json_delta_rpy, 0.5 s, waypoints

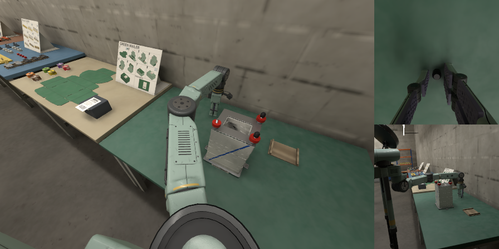R 910 46 23, 0 0 -100, -100 0 0, 26. Base. Camera 234 23 571, 67 20 -71, 28 -96 0

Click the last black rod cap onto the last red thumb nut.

{"arm": {"position": {"x": 0.0, "y": 0.0, "z": -2.6}, "rotation": {"roll": 0.0, "pitch": -0.1, "yaw": 0.0}, "grip": 0.00}, "base": {"forward": -0.2, "left": -0.4, "turn_left": 0.0}}
